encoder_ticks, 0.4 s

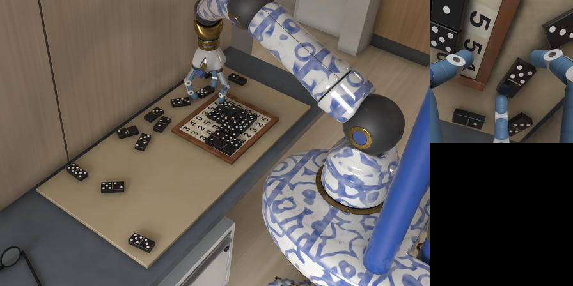R joints 3 65 -32 70 33 58 -31, 582 -201 28, -8 1 -100, 99 -14 -8, 72, tips 0 -44 147, 38 22 147, -38 22 147. Torso joints 527. Base. Camera -147 835 995, 41 -61 -68, -80 -60 5
2084,2784,1687,2850,2420,2711,1698,72,0,-44,147,38,22,147,-38,22,147,527,0,0,2048

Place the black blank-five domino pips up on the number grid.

2084,2783,1686,2850,2420,2711,1698,64,0,-40,147,34,20,147,-34,20,147,527,0,0,2048
